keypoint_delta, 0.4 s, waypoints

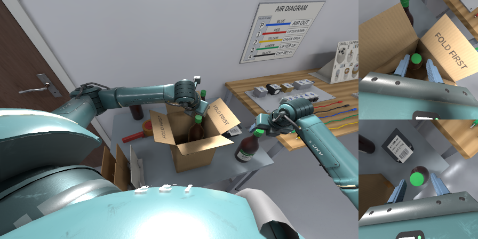R 360 447 358, 10 93 36, 96 1 -28, 64. L 86 390 426, 33 81 48, 82 1 -58, 44. Base. Head 29 46. Camera 690, 0 72 70, 100 0 0

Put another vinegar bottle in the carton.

R501512505500499500500499500 L496455494500500500500499501 B500500500
